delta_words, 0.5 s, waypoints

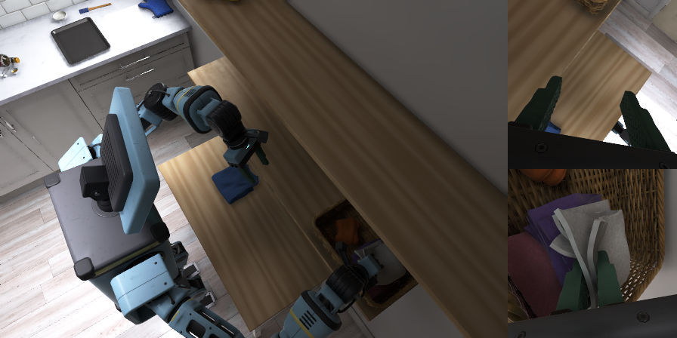R 343 996 243, 61 68 40, 58 -73 37, 11. L 2 845 484, 42 87 -25, -53 1 -85, 64. Base. Camera 2236, -1 87 50, 100 1 0

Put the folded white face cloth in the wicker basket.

R down 8 tipnear 1 tipleft 1 close 6 L right 0 B500500500
